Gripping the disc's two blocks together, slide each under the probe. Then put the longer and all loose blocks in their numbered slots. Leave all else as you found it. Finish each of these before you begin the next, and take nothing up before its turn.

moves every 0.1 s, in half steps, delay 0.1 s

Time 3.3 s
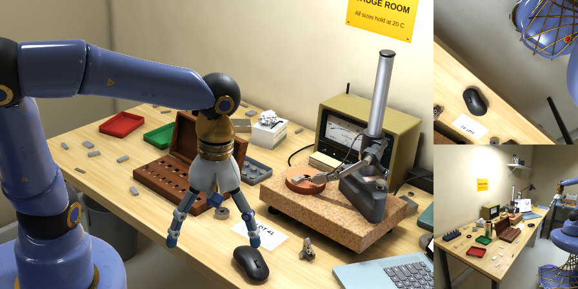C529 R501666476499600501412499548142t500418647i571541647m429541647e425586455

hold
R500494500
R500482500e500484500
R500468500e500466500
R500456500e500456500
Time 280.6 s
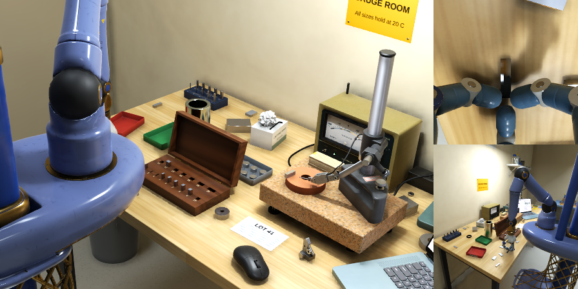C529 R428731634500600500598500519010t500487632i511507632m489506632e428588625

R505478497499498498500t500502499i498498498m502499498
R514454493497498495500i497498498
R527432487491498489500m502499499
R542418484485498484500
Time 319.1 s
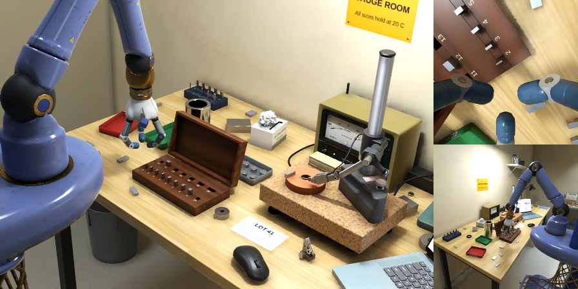C529 R457711629500600500406500535025t500479633i518510632m482510632e441577595

B499500500
B490500500
B476500500
B464500500
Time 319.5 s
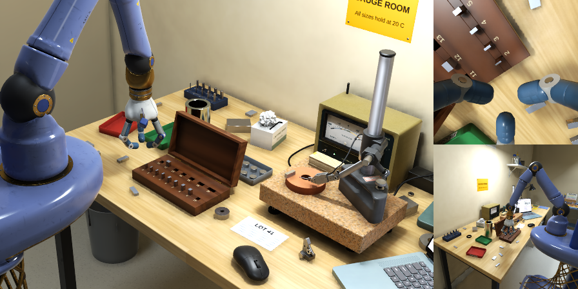C529 R456712629500600500406500535025t500479633i518510632m482510632e440577594

R498498497 B460500500
B468500500
B483500500
B495494500
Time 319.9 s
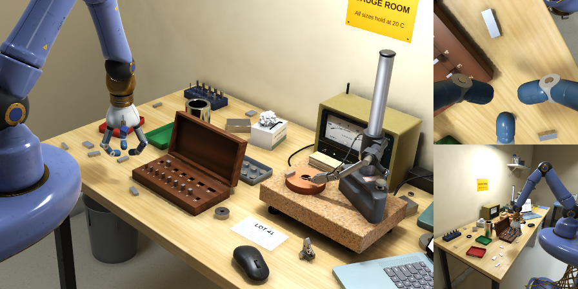C529 R444711617500600500407500535025t500479633i518510632m482510632e429577583

B499482500
B500472500
B500471500
B500479500
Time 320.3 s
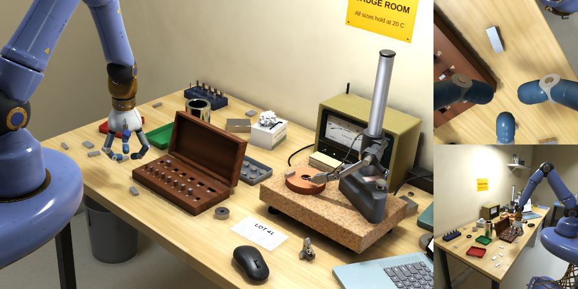C529 R449711612500600500407500535025t500479633i518510632m482510632e433577578

hold
hold
hold
hold
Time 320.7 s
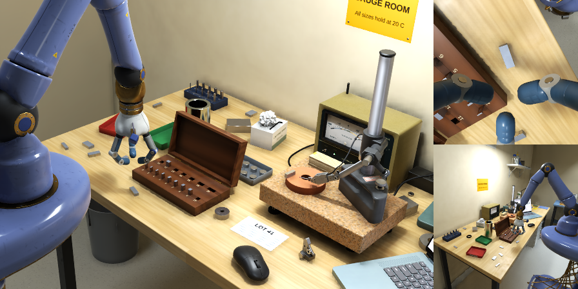C529 R452711608500600500407500535025t500479633i518510632m482510632e437577574

hold
hold
R500508500511500502500
R501518497525500505500
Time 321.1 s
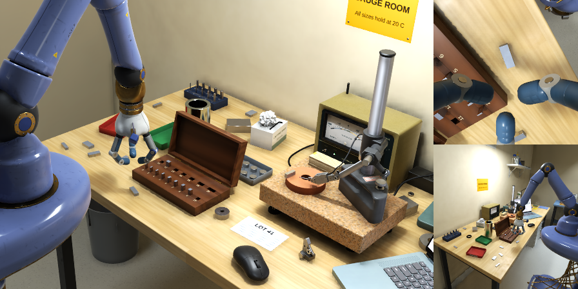C529 R452711608500600500407500535025t500479633i518510632m482510632e437577574

R503530493535500506500
R504540495535500506500
R501542497525500505500
R499536498
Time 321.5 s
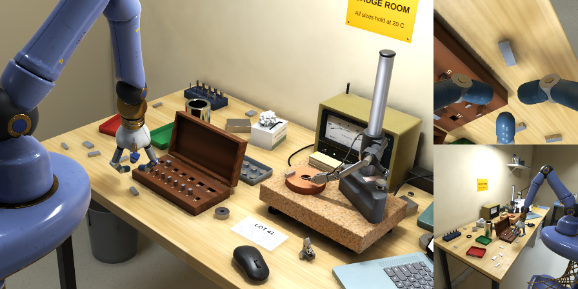C529 R453718608497598521407490534025t500479633i518510632m482510632e449581567

R497522499
hold
hold
hold
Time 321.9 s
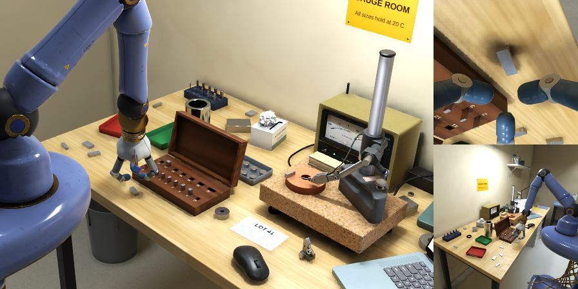C529 R452723608495597525407487534025t500479633i518510632m482510632e454585567

R498518501502502499500
R498538501
R498540501500502500500
R497530499
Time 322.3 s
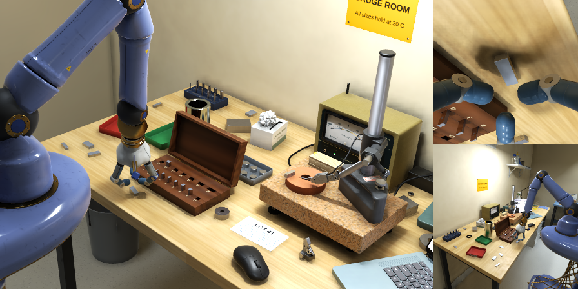C529 R452728608496597526407487534025t500479633i518510632m482510632e455588570

R499524498
R500520500
R500514500
hold
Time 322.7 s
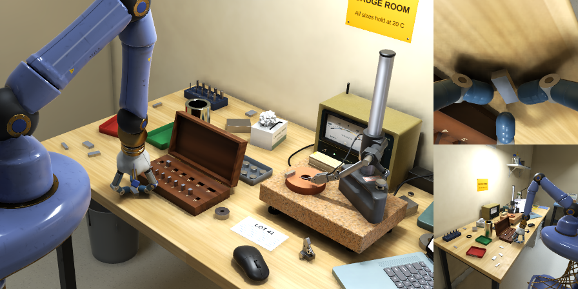C529 R452733609496596526407487535025t500479633i518510632m482510632e457593574

hold
hold
Rt500506500i496498500m505497500
R499498498499502498500m509495500
Rt500505500i496498500m504498500
